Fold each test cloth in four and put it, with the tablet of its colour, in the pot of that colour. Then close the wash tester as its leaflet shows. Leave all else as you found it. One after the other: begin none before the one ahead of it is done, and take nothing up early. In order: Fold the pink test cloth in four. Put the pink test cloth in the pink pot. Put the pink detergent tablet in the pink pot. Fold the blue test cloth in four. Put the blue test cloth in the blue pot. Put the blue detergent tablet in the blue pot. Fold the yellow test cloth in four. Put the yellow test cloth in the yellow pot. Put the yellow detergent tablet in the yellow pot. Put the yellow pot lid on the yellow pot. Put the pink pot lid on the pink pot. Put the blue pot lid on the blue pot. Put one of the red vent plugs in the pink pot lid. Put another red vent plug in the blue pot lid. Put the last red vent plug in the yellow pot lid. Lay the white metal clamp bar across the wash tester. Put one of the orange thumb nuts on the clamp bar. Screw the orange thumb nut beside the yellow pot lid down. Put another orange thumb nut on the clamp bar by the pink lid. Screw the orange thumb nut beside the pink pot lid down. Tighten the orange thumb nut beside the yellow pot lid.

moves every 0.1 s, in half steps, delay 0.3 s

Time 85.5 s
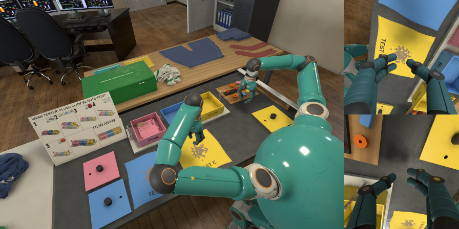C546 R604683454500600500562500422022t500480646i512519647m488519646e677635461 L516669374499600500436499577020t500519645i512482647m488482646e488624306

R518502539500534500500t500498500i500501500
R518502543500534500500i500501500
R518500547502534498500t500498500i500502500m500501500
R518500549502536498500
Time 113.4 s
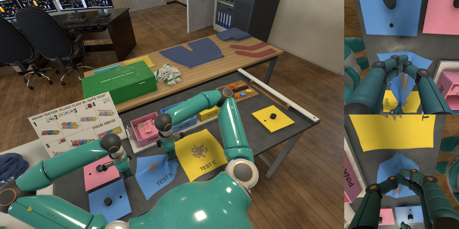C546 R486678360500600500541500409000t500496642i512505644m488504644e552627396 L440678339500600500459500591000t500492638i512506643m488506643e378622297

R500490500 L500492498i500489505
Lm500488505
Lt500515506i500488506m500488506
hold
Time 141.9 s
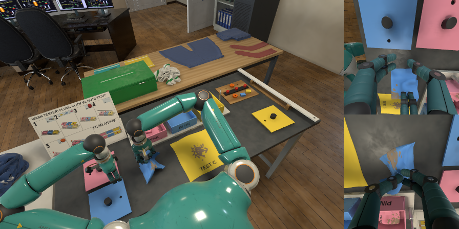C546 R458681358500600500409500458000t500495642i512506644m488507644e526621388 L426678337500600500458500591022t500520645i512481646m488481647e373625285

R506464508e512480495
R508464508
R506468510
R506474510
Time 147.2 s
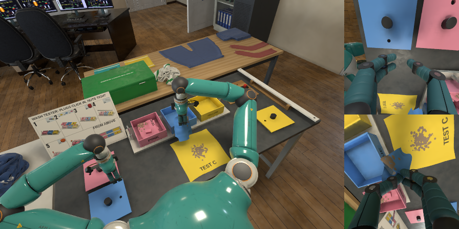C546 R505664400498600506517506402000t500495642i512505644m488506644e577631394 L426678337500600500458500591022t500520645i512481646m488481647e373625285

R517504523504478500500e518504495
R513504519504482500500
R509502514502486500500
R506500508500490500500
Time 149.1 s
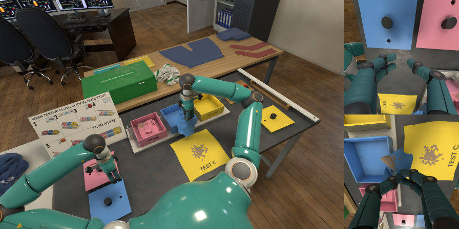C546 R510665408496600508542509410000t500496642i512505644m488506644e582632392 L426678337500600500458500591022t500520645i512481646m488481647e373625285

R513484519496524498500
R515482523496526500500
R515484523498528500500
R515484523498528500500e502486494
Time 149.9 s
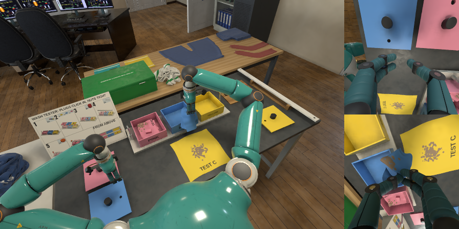C546 R515659415499600505510505401000t500495642i512505644m488506645e582629391 L426678337500600500458500591022t500520645i512481646m488481647e373625285

R513492527498528500500
R513496527498528500500e496492498
R513498527498530500500e496486496
R513498527498530500500e496490498
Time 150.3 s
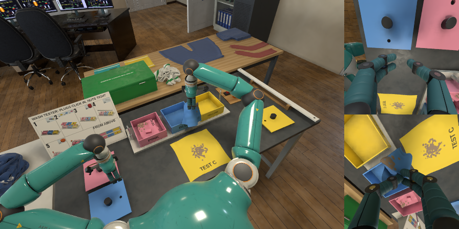C546 R518657421500600502489502401000t500495642i512505644m488506645e581627391 L426678337500600500458500591022t500520645i512481646m488481647e373625285

R515500531498528500500i500477486e496496500
R514500533498528500500
R514500535500528502500
R516500535500528502500
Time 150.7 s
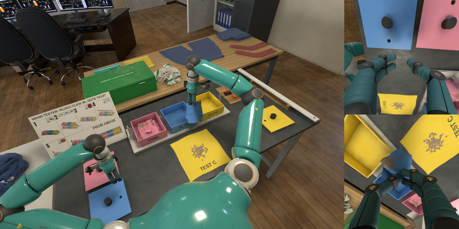C546 R521656427500600500467500405000t500495642i512505644m488506645e581625391 L426678337500600500458500591022t500520645i512481646m488481647e373625285

R516502537500528500500
R514502537500528500500
R514502537500528502500
R512502537500528502500
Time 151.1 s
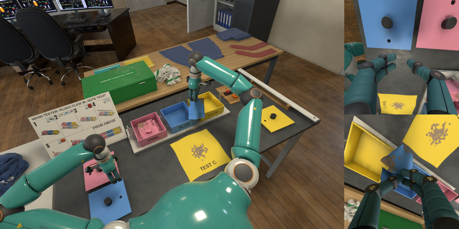C546 R525656435499600499448498414000t500495642i512505644m488506645e579626391 L426678337500600500458500591022t500520645i512481646m488481647e373625285

R510502535498528500500
R508500532498528500500
R505502530500528502500
R503502528500528502500
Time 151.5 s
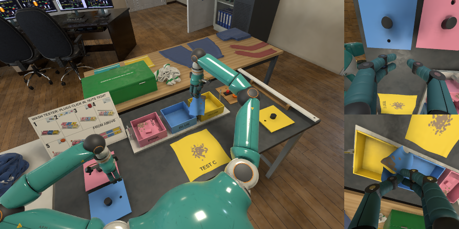C546 R527657443497600498431497427000t500496642i512505644m488506645e575627393 L426678337500600500458500591022t500520645i512481646m488481647e373625285

R499504524500528502500
R491506518498526502500
R480518507498520504500
R468530496498516506500e500508504
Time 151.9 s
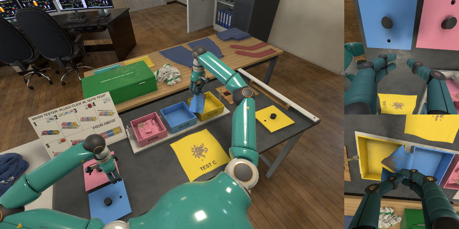C546 R528657449495600498417495444000t500496642i512505644m488506645e571627394 L426678337500600500458500591022t500520645i512481646m488481647e373625285

R472526495498512506500e502506502
R480518495498506504500e498504504
R480514493498502504500
R476510491
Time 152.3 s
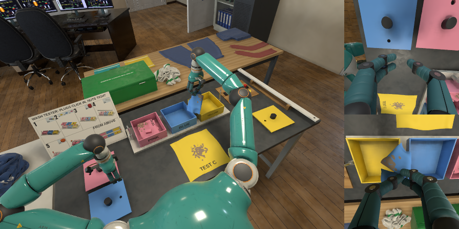C546 R523662450492600497410491457000t500496642i512505644m488506645e569628395 L426678337500600500458500591022t500520645i512481646m488481647e373625285

R475510489498500504500
R475512487498500504500
R475512487498500504500
R477512489
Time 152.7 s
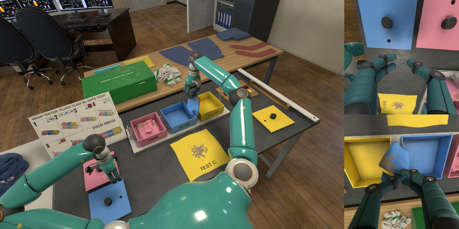C546 R518664448490599496410489458000t500496642i512505644m488506645e569630396 L426678337500600500458500591022t500520645i512481646m488481647e373625285

R477514489498500504500
R477514489
R477514489498500504500
R477516489
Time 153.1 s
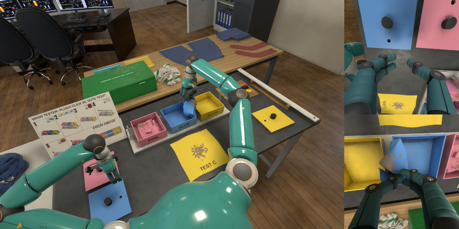C546 R513667446487599494410486458000t500496642i512505644m488506645e568631396 L426678337500600500458500591022t500520645i512481646m488481647e373625285

R478516491498500504500
R476514491498500506500
R478516491498500506500
R480518489498500504500
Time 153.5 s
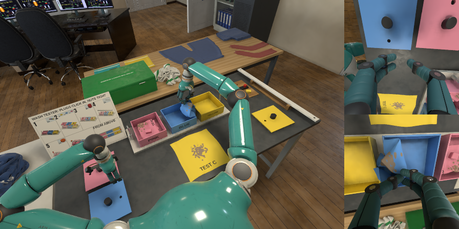C546 R508670443485599493411483458000t500496642i512505644m488506645e568633397 L426678337500600500458500591022t500520645i512481646m488481647e373625285

R478520489498500504500
R478520491498500506500e500500500
R480520491498500506500e502502500
R482520491498502506500e502514504
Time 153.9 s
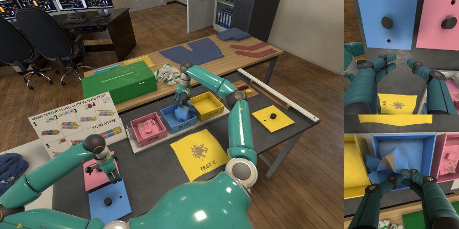C546 R503674441481598491411479459000t500496642i512505644m488506645e567635398 L426678337500600500458500591022t500520645i512481646m488481647e373625285

R482522491e500522506
R482522491500500504500e502518504
R480522491e500510502
R482522491
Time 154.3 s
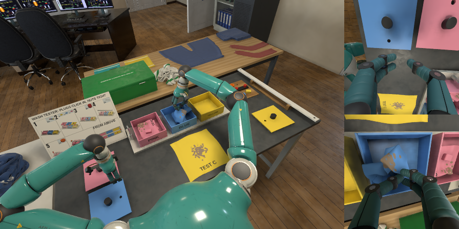C546 R499679439478597489412475460000t500496642i512505644m488506645e568638398 L426678337500600500458500591022t500520645i512481646m488481647e373625285

R482524491
R484526493
R484526493
R486524493
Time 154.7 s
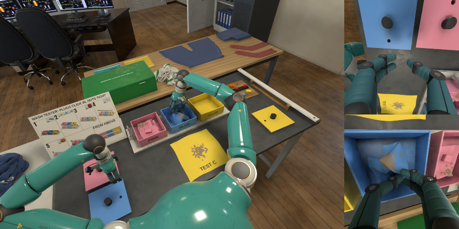C546 R494683437476597490412474459000t500496642i512505644m488506645e567640399 L426678337500600500458500591022t500520645i512481646m488481647e373625285

R490526494
R490526496
R492526498
R494522498
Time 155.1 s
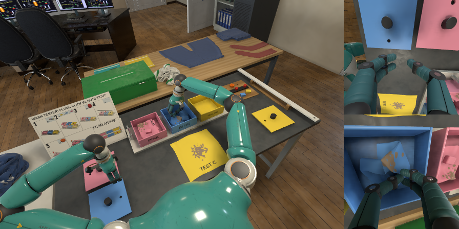C546 R491689436476597490412474459000t500496642i512505644m488506645e566642399 L426678337500600500458500591022t500520645i512481646m488481647e373625285

R496516498
R498510498
hold
hold
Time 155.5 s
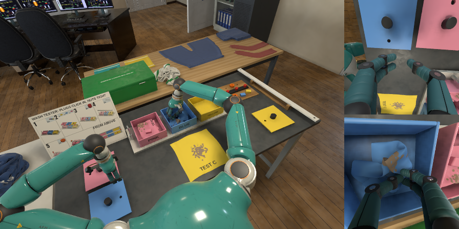C546 R490694435476597490412474459000t500496642i512505644m488506645e566644400 L426678337500600500458500591022t500520645i512481646m488481647e373625285

hold
R502492502500500498500
R504484502500500496500
R506470502502500492500
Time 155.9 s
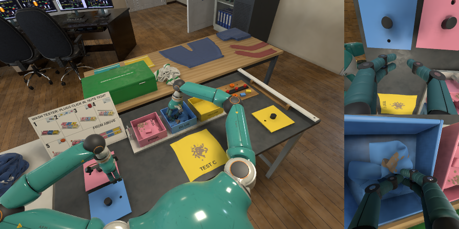C546 R490695435476597490412474459000t500496642i512505644m488506645e566645400 L426678337500600500458500591022t500520645i512481646m488481647e373625285

R508454504504500490500
R510442504507500488500e482458495
R510436506507500484500e478456491
R508432504507502484500
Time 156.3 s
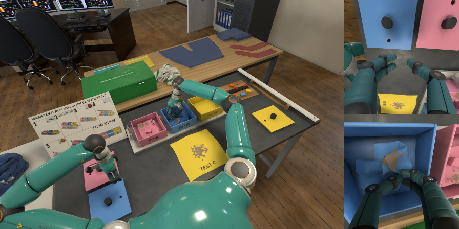C546 R491689436481598491411479459000t500496642i512505644m488506645e564641400 L426678337500600500458500591022t500520645i512481646m488481647e373625285

R506430502507506486500
R506422502505510488500
R506418498502514490500
R504422496502516492500
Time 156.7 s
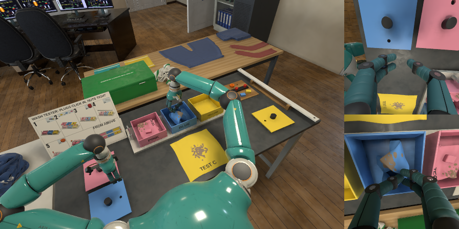C546 R493674437492600497409491460000t500496642i512505644m488506645e559633398 L426678337500600500458500591022t500520645i512481646m488481647e373625285

R504434494502518492500
R504458490502520492500
R503482486502522494500e500482492
R499496480500526498500e510488494
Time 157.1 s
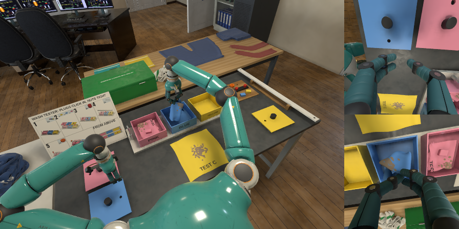C546 R495657436498600499404498471000t500496642i512505644m488506645e553625395 L426678337500600500458500591022t500520645i512481646m488481647e373625285

R495500474500528500500
R492502466500528500500
R486500457500528500500
R484502449500528500500
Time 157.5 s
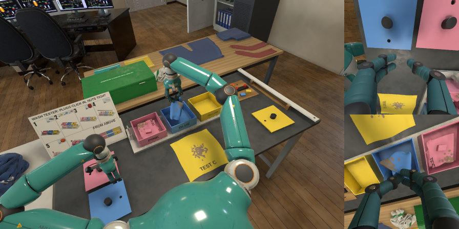C546 R495655432500600500401500489000t500496642i512505644m488506645e554622394 L426678337500600500458500591022t500520645i512481646m488481647e373625285

R483502445500528500500
R481502443498528502500t500527481
R479502439498528502500e504486494
R477504435498528500500
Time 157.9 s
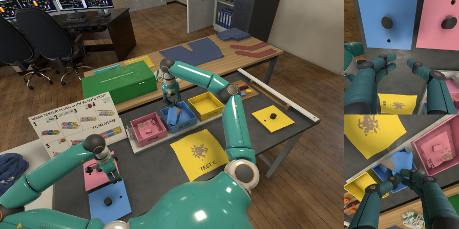C546 R491656421500600501401500511000t500496642i512505644m488506645e557621394 L426678337500600500458500591022t500520645i512481646m488481647e373625285

R477504435500528500500m500476486
R479504435500528500500
R479504437498528500500
R481504439498528500500
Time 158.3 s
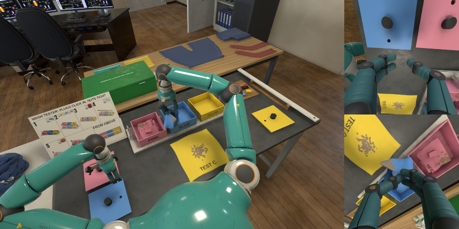C546 R487657407500600501405500531000t500496642i512505644m488506645e557619392 L426678337500600500458500591022t500520645i512481646m488481647e373625285

R483504441500528500500
R485508441500526500500e492482490
R485510439498526500500
R485510439498526500500
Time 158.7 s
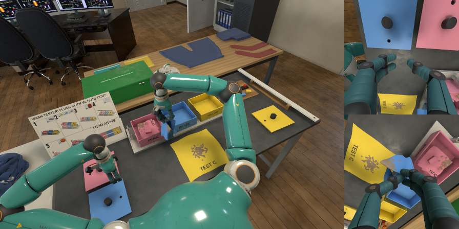C546 R483658394500600501414500551000t500496642i512505644m488506645e555616391 L426678337500600500458500591022t500520645i512481646m488481647e373625285

R485514439500526500500
R485518439500526500500
R485520437498526500500
R485520437498526500500
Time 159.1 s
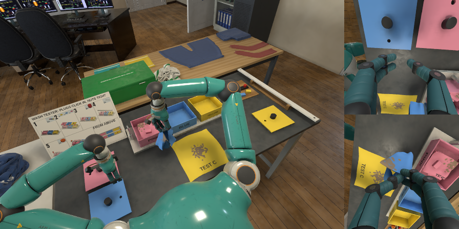C546 R479660380500600501425500566000t500496642i512505644m488506645e553613389 L426678337500600500458500591022t500520645i512481646m488481647e373625285

R485522435500526500500e477482487
R485524433500526500500e475480485
R485524433500526500500
R487524441500522500500
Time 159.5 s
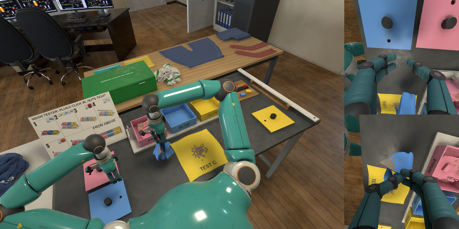C546 R476665367501600500440500580000t500496642i512505644m488506645e547610387 L426678337500600500458500591022t500520645i512481646m488481647e373625285

R488520449498520502500e472500495
R492514464498514502500e478508501
R495508478500508500500e484510503
R498504490500504500500e492506504
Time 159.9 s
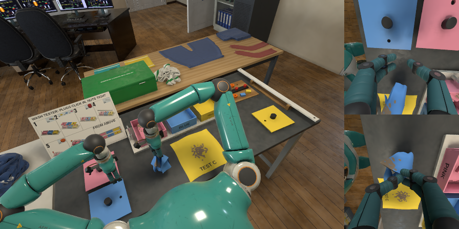C546 R473670353500600500454500589000t500496642i512505644m488506645e541608385 L426678337500600500458500591022t500520645i512481646m488481647e373625285

hold
R500500500 L500500500
hold
hold
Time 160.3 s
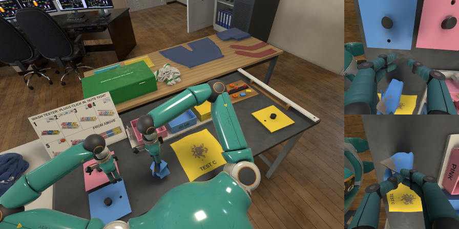C546 R472671350500600500458500591000t500496642i512505644m488506645e539609385 L426678337500600500458500591022t500520645i512481646m488481647e373625285

hold
hold
hold
hold
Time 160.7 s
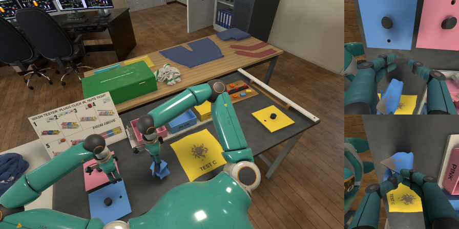C546 R473672350500600500458500591000t500496642i512505644m488506645e539609385 L426678337500600500458500591022t500520645i512481646m488481647e373625285

hold
hold
hold
hold
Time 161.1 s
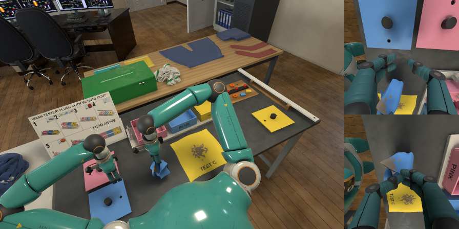C546 R473671350500600500458500591000t500496642i512505644m488506645e539609385 L426678337500600500458500591022t500520645i512481646m488481647e373625285

hold
hold
R498504502
R498508504
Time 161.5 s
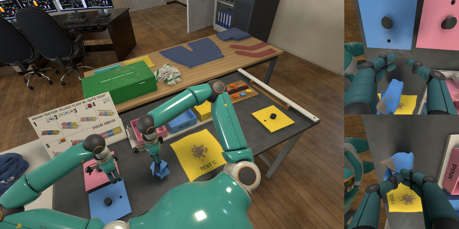C546 R473671350500600500458500591000t500496642i512505644m488506645e539609385 L426678337500600500458500591022t500520645i512481646m488481647e373625285

R496514508
R495522512
R493526516
R491528518
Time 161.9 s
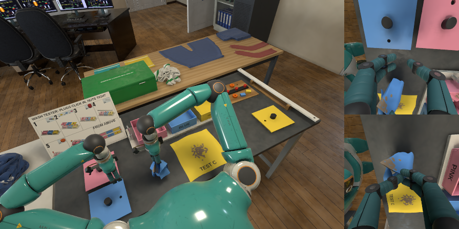C546 R472673351500600500458500591000t500496642i512505644m488506645e538610386 L426678337500600500458500591022t500520645i512481646m488481647e373625285

R491530520
R491528522
R491528522
R489526522
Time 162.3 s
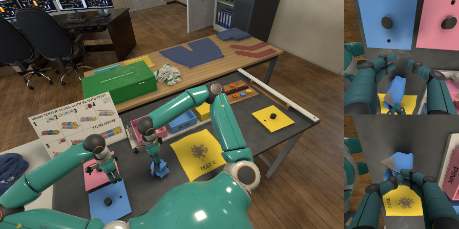C546 R470679355500600500458500591000t500496642i512505644m488506645e537614388 L426678337500600500458500591022t500520645i512481646m488481647e373625285

R489526523
R489526525
R489526525
R489526523t500527481
